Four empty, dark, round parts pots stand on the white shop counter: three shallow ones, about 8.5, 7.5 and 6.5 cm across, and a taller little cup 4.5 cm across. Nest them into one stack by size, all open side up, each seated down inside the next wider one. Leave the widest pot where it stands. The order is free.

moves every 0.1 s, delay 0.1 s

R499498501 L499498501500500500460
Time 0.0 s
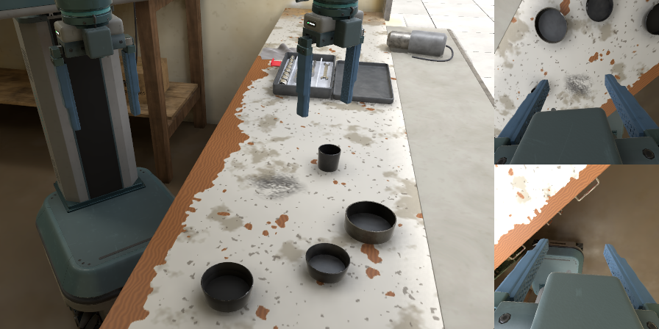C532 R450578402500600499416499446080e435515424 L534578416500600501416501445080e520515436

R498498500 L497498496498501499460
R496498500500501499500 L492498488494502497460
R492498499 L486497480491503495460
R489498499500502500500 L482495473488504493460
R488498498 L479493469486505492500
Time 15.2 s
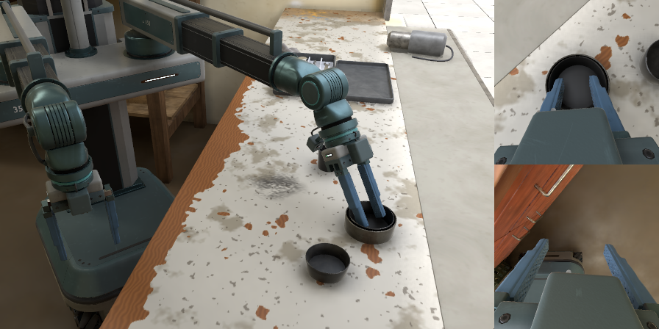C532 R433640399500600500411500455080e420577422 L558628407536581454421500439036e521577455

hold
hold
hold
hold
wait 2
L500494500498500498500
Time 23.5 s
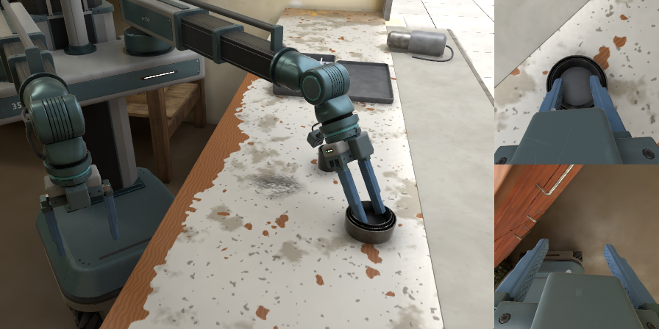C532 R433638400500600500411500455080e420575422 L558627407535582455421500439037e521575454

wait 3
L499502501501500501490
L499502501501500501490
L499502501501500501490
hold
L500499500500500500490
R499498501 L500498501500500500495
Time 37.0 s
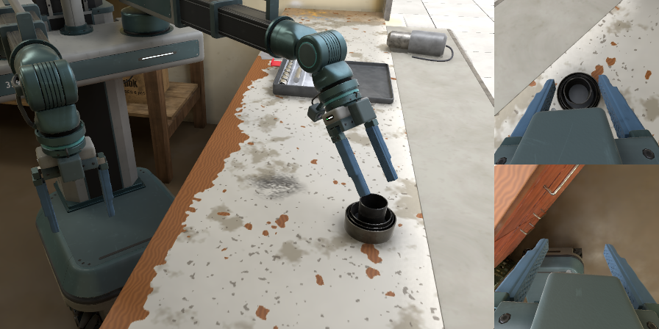C532 R433622399500600500411500455080e420558422 L558607406539577449421500439062e519558457

R499471501e499478500 L499474501e500478500
R499472500e499478500 L499475501e501478499
R500476500e500478500 L500479501e502478497
R500484500e500486500 L500486500e502486497
R500494501
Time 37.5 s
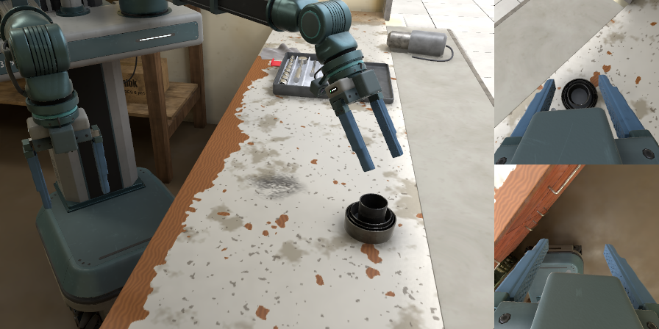C532 R433610399500600500411500455080e420546422 L558596406538578450421500439062e519546457

hold
hold
hold
hold
hold
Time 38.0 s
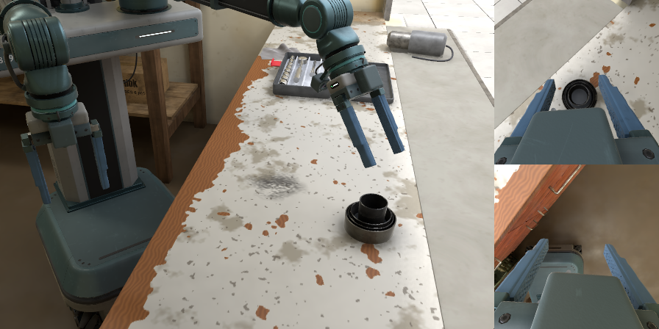C532 R433610399500600500411500455080e420547422 L558596406538578450421500439062e519547457

hold
hold
hold
hold
hold
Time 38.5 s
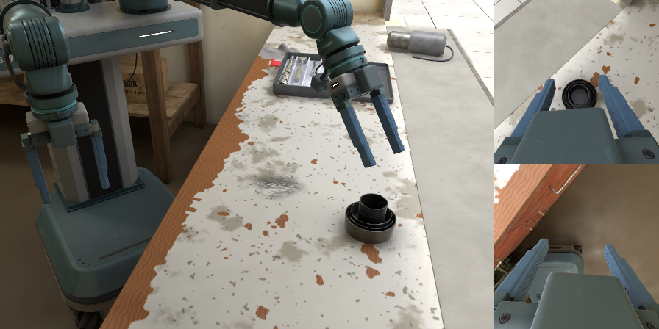C532 R433610399500600500411500455080e420547422 L558596406538578450421500439062e519547457

done
